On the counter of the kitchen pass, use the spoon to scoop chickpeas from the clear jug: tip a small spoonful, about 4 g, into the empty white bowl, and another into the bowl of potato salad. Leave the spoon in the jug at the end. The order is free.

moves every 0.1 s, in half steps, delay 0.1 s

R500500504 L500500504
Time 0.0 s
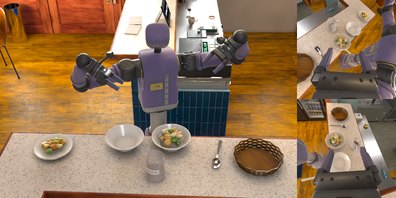C536 R464730594581551472482476404068e413752637 L558724617426557464448486584068e600740670

R503496503499498497500
R510494502498496495500 L501502503
R522488500496494490500 L502504501500498500500
R533480499493492482500 L502506501
R540470498490488476500 L503510499498496499500
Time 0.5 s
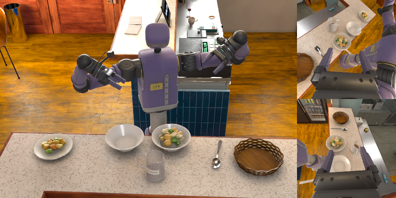C536 R467728594585546474484475404068e413752636 L559725617427558464448486584068e601740671

R546462498490486472500 L503514499
R547456496491488466500 L503518497498496499500
R545452495492490464500 L504520495498494499500
R539450495493492465500 L504522495498494499500
R535448493496494464495 L504526495498492499500
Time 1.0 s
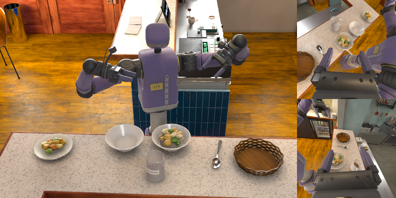C536 R480717592597517482487472405068e418755629 L559730615429557460444488582068e602742673

R532444492497496462500 L505530493498490499500
R527444488499498462493 L505532493497490501496
R522446483500502463500 L506534492498492499500
R519446480503504462497 L506534492498490499494
R515448476505506463500 L506534492498490499500
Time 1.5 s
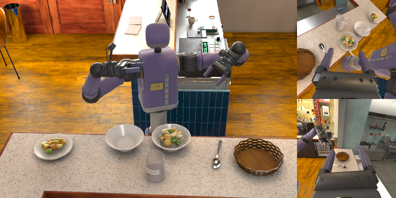C536 R488702588597482484480477405058e425758622 L561739612433557453437489577062e603746678

R510452472509510465500 L506534492498490499497
R505456467512512466500 L506536492498490499500
R502464464513514469495 L506536492498490499500
R499472461514518471500 L506534492496490498500
R499478456518520473500 L506534492496490498495
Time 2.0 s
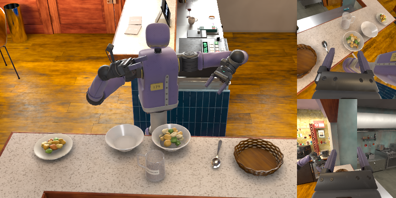C536 R490691579586457473467493406053e431758617 L563748609437556446430491571059e604749683

R498488454521522476500 L503534493498490499500
R494496452522522479495 L504534491498490499497
R493506456521522481500e491476505 L506532492498490499500
R494514463521520487500e515506489 L505530493498492499500e501504498
R497518466522518490500 L505530493498492499500e501504503
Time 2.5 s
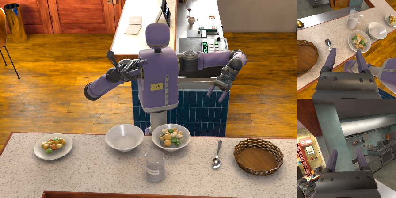C536 R490689566568448449451519415048e428752619 L565758606443555439424493564051e604752687

R495526461525522491500 L506532492498490499500
R494536458527524492495 L506534492498490499495
R492544462528524495500 L503534493496490498500
R494552467529524497500 L505534493498490499500
R494558473530522500500 L505534493498490499500
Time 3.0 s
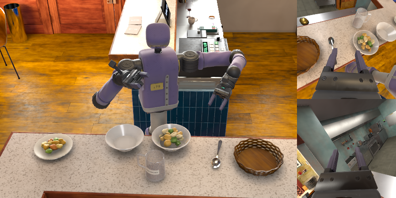C536 R490699553551461423436544436043e437760613 L567769603450554432418495557046e604753689

R495564476529522504496 L504534491498490499495
R495570481530520506500 L504534491498490499500
R496574485531518509500e504510500 L506534492498490499497
R495578491530518511500e502508501 L506534492496490498500
R495580496530518511496e504514502 L504534491496490498500
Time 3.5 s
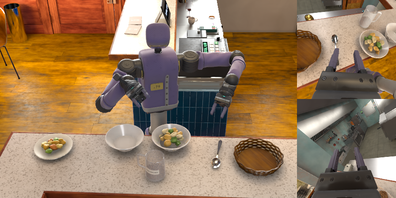C536 R489719547535488407424554464039e441765613 L569779600457553427413496549038e604754689

R494584499531516513500e504512502 L504534491498490499500
R493586506530514515500e501512503 L506534492498490499495
R493588510530514515500e501514503 L506536492499490497500
R494588515530514517497 L506534492499488497500
R492588518529512519500 L506534492498488499500
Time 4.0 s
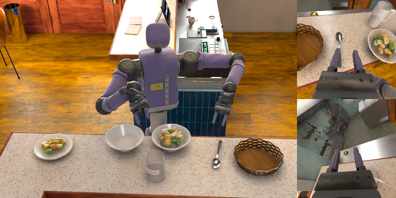C536 R488743548520519404413549492032e440769614 L571789596465552422408498540033e604756687

R491590522531510520500 L503532493498490499500
R488590528531510520500 L502530494498492499500
R487590529530508521500 L503528493498492499500
R487588531530508521500 L502524494498492499500
R487588536530508521500e491502505 L502522496498494499500
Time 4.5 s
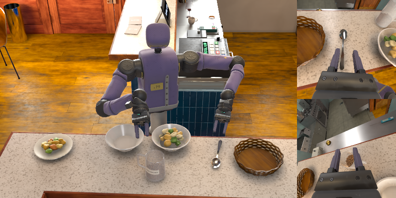C536 R486769554505548412405530512032e440774616 L572798594472551419405499532033e604759684

R485588539527504523500e485490504 L502518496498494499500
R483584540527504523500e486486503 L501514498498494499500
R484572537526504520500e494490499 L500510500
R487560531521502518500e501496498 L500508500498498499500
R490542524514502513500e501498498 L498506499
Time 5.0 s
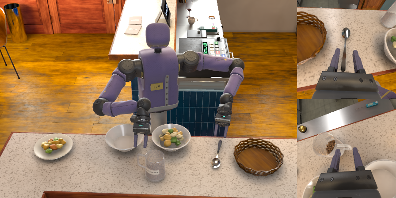C536 R482791564489567427402506521032e436773617 L573802592476550417404500528033e603761683

R493524517508502508500e502494496 L497504501500498500500
hold
R498500504503500499500
hold
R497498501500500500500
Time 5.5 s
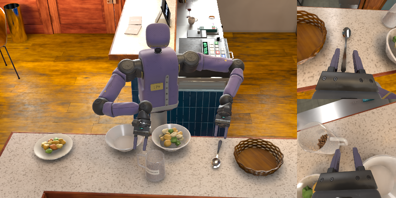C536 R481796566485571431402500522032e436772617 L574803592477550416404500527033e603762682

hold
hold
R498498504 L496498505
R498498506
L496498505
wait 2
R495506496500498500500 L495510496
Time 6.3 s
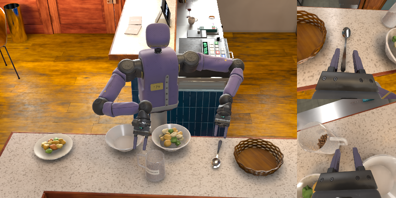C536 R481796567484571431402500522032e436772617 L573803592477550416404500527033e603762682

R495514487 L491522490
R493520480500498500500 L489534480501502498500
R492526477 L489546474
R493528475 L490542476
R492526477 L493532486
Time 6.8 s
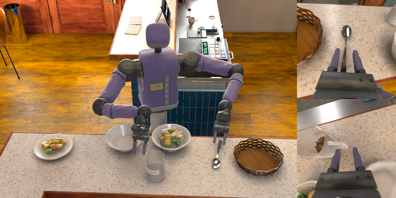C536 R480801562485571431402500520032e436773618 L572811587476550417404500528033e602768677

R493520482 L495522496
R494514489 L496516500
R497506497 L497510501
hold
R499500502 L497498503
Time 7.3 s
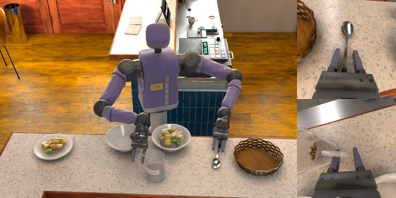C536 R479806557485571431402500520032e437775618 L571817585476550417404500528033e600772674

R499500502500500500468 L497498503500500500467
hold
R497498503
hold
hold
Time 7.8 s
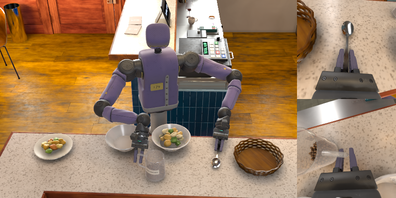C536 R479806557485571431402500520010e437775618 L571817585476550417404500528012e600772674

hold
hold
hold
hold
hold
R498488504 L497492503e498506499
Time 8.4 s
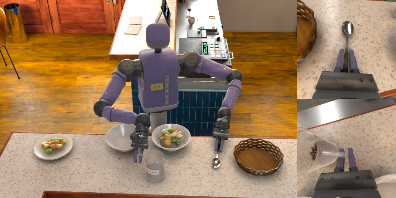C536 R479806557486571431402500520009e437775618 L571817585476550417404500528012e600772674

R498474504499498502500 L496486505
R497460501497496501500 L494478504
R494450498496494505500 L492466503
R491442492491488511500 L483456504
R486434487488482519500 L474448504
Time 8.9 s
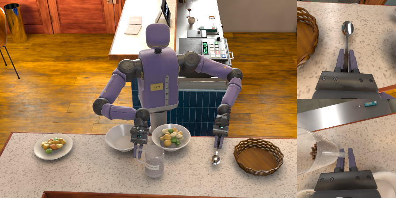C536 R478797556485569429401496516009e436772617 L570811585476551417404500528012e601771675

R484430487486478522500 L466440503
R485428485486478522500 L460438502498502499500
R485426485486478522500 L453444504500504500500
R485426485484478522500 L446450505500506500500
R485428485484478522500 L438458504500508500500
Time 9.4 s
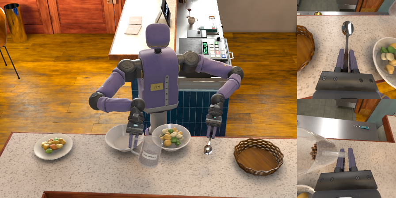C536 R474778551488556418403475497009e433764617 L560796585475551418404500529012e601768673

R485432485486478522500 L434464502503508499500
R487440486486476522500 L431466503503508499500
R487452486486476522500 L430468505503508499500
R486468487485478524500 L430468505503510499500
R486482487485478524500 L431468503503510499500
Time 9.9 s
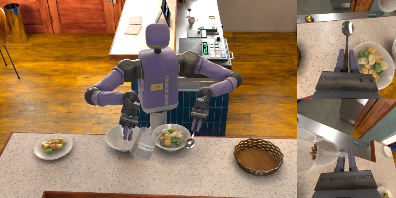C536 R471762546496543410414452481009e429758619 L541786585470553421407501536012e598769662

R488494488486478522500 L433468504502510501500
R488502488486476522500 L432468506502510501500e466488446
R489506489486476522500 L432470506503508499500e461482444
R489506489486478522500 L433468504503508499500
R489508489488478523500 L435468505503510499500
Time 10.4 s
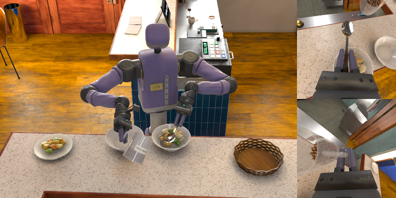C536 R468762542506532405431433473009e423758624 L524779585464556425410500544012e589766647

R489508489488478523500 L437468506503510499500
R491504490487480521500 L441470505500508500500
R494504493490482518500 L445472507500508500500
R497502497493488512500 L455476505502506501500
R500498500495494507500 L465482505502504501500
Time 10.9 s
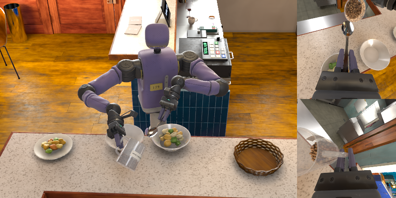C536 R464765537520524405454417469009e420759627 L505770585458558430414501552012e576761635

L480488507500504500500
L490492504
L497494503
hold
hold
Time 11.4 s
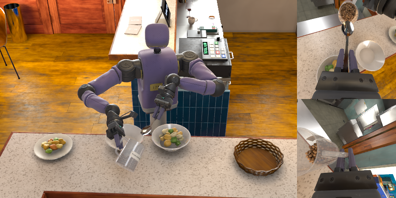C536 R464765537521523405456415470009e420759627 L500768585457559432415500553012e571759631

R500498504
hold
hold
R504498506 L504498506
R506496507 L507498505
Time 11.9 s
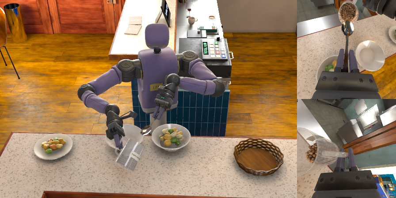C536 R464765537521523405456415470009e420759627 L500768585457559431415500553012e571759631

hold
R505496504
hold
hold
hold
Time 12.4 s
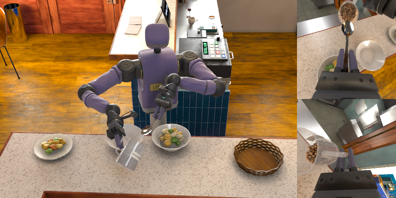C536 R464765537521523405456415470009e420759627 L500768585457559432415500553012e572759632

hold
hold
hold
hold
hold
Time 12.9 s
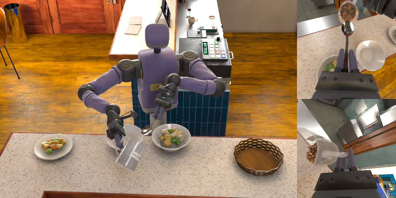C536 R464765537521523405456415470009e420759627 L500768585457559431415500553012e572759632

L497502497500500500500
L489508485503500499500
L478516469505500498500
L470520457506500496500
L465524450507500494500
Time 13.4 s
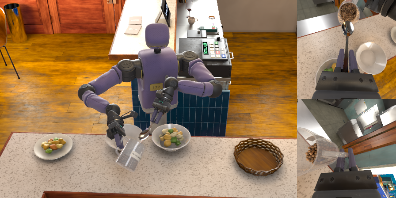C536 R465765537521523405456415470009e420759627 L498770581457561433415500553012e568759630

L465524450506500496500
L472518458503500497500
L480514470501500498500
L485512478501498498500
L488510482
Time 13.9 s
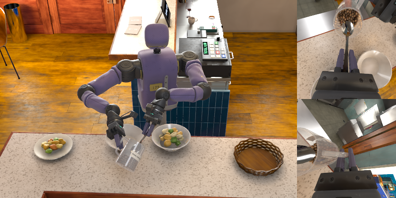C536 R464765537521523405456415470009e420759627 L488777567460566437415500553012e555759626

L488508482500500500500
L489508485
L493506491494500504500
L498504495489500506500
L500502500482500512500
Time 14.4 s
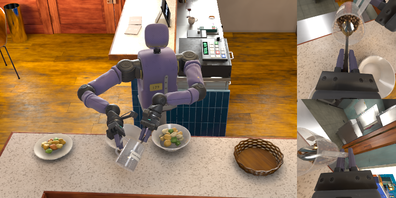C536 R464765537521523405456415470009e420759627 L485779561460564435415500553012e549760625

L504500506478500517500
L506500511477500514500
L508498517479500513500
L512496523485502509500
L518494529491502505500
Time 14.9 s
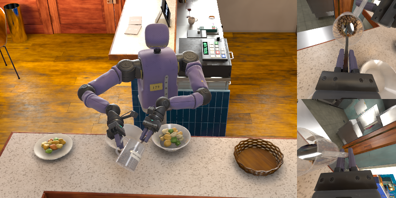C536 R465765537521523405456415470009e420759627 L486780563453545424415500553012e556768627

L522492535497500503500
R502498505 L523490538497500503500
L521492533
L515494526e516496504
L508496517e508492501
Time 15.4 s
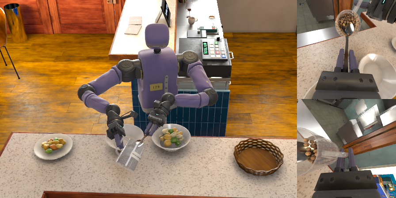C536 R464765537521523405456415470009e420759627 L491778571451541423415500553012e564772631

hold
hold
hold
hold
hold
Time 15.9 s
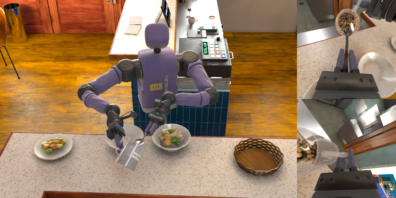C536 R464765537521523405456415470009e420759627 L492778572451541423415500553012e565771631

hold
hold
hold
hold
hold
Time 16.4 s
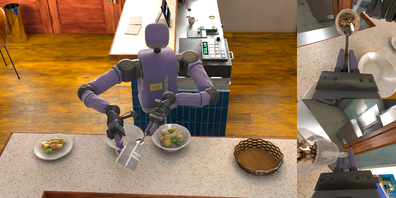C536 R464765537521523405456415470009e420759627 L492778572451541423415500553012e565771631

L506496511
L513494521
L523490534
L527490549503500499500
L521500563503506499500
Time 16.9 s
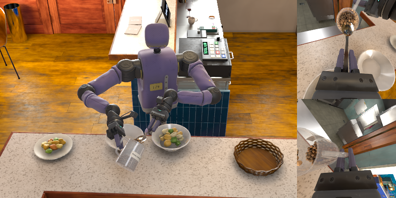C536 R464765537521523405456415470009e420759627 L495776577452542423415500553012e568771632

L509512571501514498500
L490530574501520498500
L474546576503526499500e513524516
L468552575503530499500
L466552575500532500500
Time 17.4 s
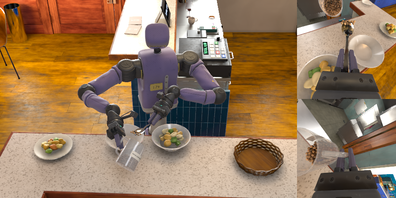C536 R464765537521523405456415470009e420759627 L493784596440543433426500567012e575775638

L467552577500530500500
L470548574503528497500
L476532555509522489500
L481514533516514478500e478464465
L489500515518508473500e469444454
